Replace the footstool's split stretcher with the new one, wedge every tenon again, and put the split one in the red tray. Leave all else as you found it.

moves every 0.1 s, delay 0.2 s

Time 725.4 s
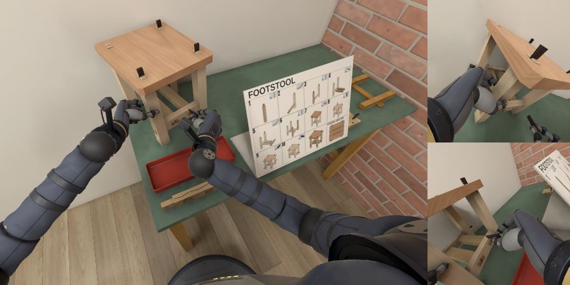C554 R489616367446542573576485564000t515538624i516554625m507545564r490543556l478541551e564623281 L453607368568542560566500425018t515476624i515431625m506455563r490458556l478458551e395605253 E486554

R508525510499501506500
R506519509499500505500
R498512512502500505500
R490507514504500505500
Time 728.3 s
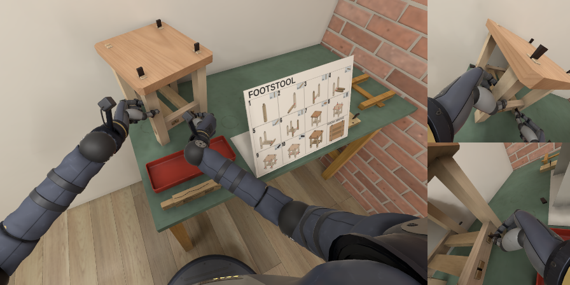C554 R485632383447541574582502557000t515538624i516554625m507545564r490543556l478541551e553621285 L453607368568542560566500425018t515476624i515431625m506455563r490458556l478458551e395605253 E486554

R498500503t504527488i506473486
R497500504t505533484i507467481
R497500503t505533483m500500499r500500499
R498499503l500500499
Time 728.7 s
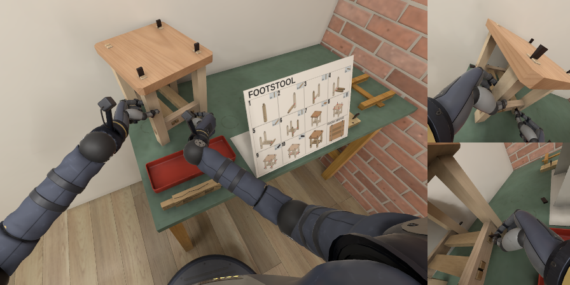C554 R485632384447541574582502557000t515539624i516553625m507545564r490543557l478541552e553621286 L453607368568542560566500425018t515476624i515431625m506455563r490458556l478458551e395605253 E486554

R497499503
R497499503m500500499r500501499
R497500504
hold
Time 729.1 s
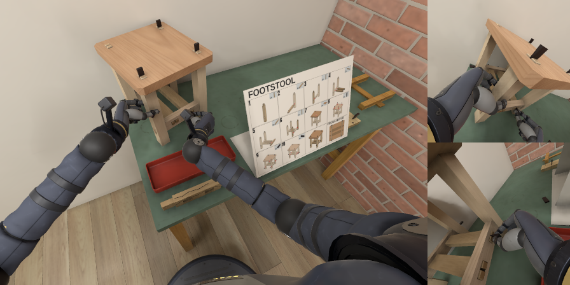C554 R484632384448541574582502557000t515539624i516553625m507545564r490542556l478541551e551621286 L453607368568542560566500425018t515476624i515431625m506455563r490458556l478458551e395605253 E486554

hold
hold
hold
R500500500
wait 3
